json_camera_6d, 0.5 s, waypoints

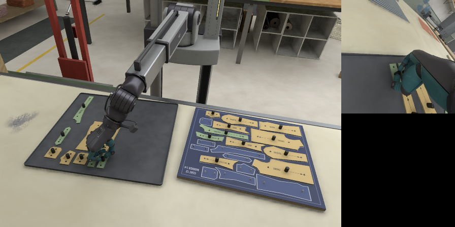R -242 164 860, -3 78 62, -79 36 -50, 0, tips 17 33 104, 18 61 104, 6 36 87, -8 32 78, -18 32 70. Base. Camera 685, 4 -78 -62
{"arm": {"position": [-0.242, 0.164, 0.860], "rotation": [0.617, 0.505, -0.604, -0.786, 0.362, -0.501], "gripper": 0.000, "thumb": [0.017, 0.033, 0.104], "index": [0.018, 0.061, 0.104], "middle": [0.006, 0.036, 0.087], "ring": [-0.008, 0.032, 0.078], "little": [-0.018, 0.032, 0.070]}, "base": [0.000, 0.000, 0.000]}

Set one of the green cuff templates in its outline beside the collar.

{"arm": {"position": [-0.243, 0.165, 0.861], "rotation": [0.628, 0.500, -0.596, -0.778, 0.370, -0.508], "gripper": 0.000, "thumb": [0.018, 0.036, 0.102], "index": [0.019, 0.057, 0.102], "middle": [0.006, 0.034, 0.083], "ring": [-0.008, 0.031, 0.074], "little": [-0.017, 0.031, 0.066]}, "base": [0.000, 0.000, 0.000]}
